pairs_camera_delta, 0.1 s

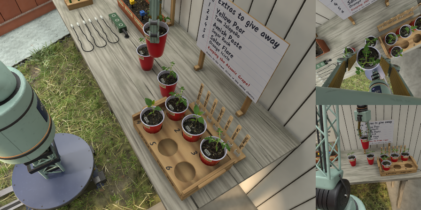R -8 -281 864, -1 58 82, -8 81 -58, 88. Base. Camera 1672, 1 -59 -80

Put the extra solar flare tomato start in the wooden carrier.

position x=+8 y=+47 z=-35 rotation rx=-1.5 ry=+0.9 rz=+1.2 grip=-6 | base forward=+0 left=+0 turn_left=+0.0
